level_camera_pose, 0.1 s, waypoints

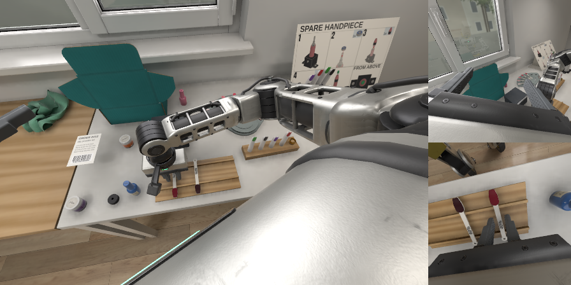R -129 497 204, 1 100 0, -98 1 -18, 23. L -315 144 182, 41 7 91, 83 38 -41, 110. Base. Head -33 56. Camera 524, 0 83 56, 100 0 0
R468624301501600500402501482023 L421536296541507591583538459110 B500500500 E500500

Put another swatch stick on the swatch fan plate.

R468625301500600500402500482023 L421536295 E504498
